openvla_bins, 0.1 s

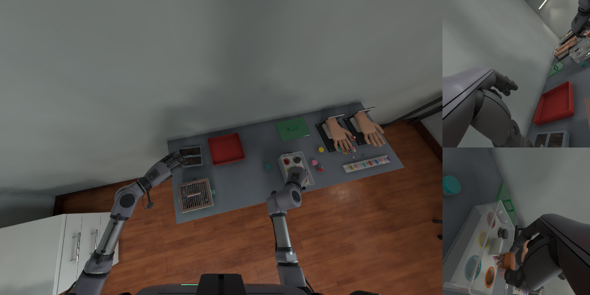R 391 146 780, 66 23 71, 9 -97 24, 14, tips 14 27 124, 22 66 125, 5 45 63, -12 43 56, -28 40 51. L -206 100 721, 38 -13 92, -65 67 36, 96, tips 15 12 123, 26 -105 124, 5 -106 125, -16 -106 122, -40 -102 103. Base. Head 0 69. Camera 898, 0 -36 -93

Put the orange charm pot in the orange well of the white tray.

134 128 128 128 134 142 0 128 128 128 128 128 128 128 128 128 128 128 128 128 128 128 128 128 128 128 128 128 255 128 128 128 128 128 128 128 128 128 128 128 128 128 128 128 128 128 128 128 128
